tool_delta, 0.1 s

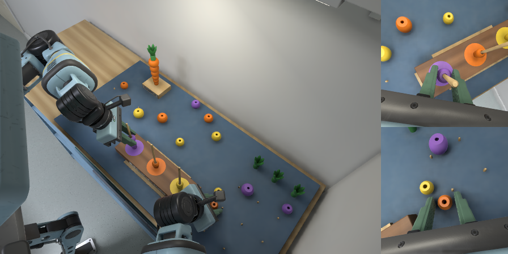R 87 746 215, 53 80 29, 48 1 -88, 36. L -163 669 393, 46 89 6, 16 -1 -99, 25. Base. Camera 774, 2 84 55, 100 -3 0

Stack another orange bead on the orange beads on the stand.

R500500500500500500500 L490499516500500500498 B500500500
